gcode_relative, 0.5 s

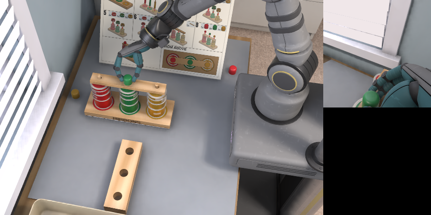R 493 19 935, -2 58 -81, 100 5 1, 20, tips 13 22 104, 20 55 105, 5 54 105. Base. Camera 296 720 1848, 8 -56 -83, -99 -16 2

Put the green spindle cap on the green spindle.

G91 G1 X0.1 Y0.2 Z2.1 A-2.5 B-0.5 C1.5 S30.7
M100 (thumb) -0.5 -20.1 3.8
M100 (index) 1.8 13.4 2.3
M100 (middle) 0.6 15.8 3.6
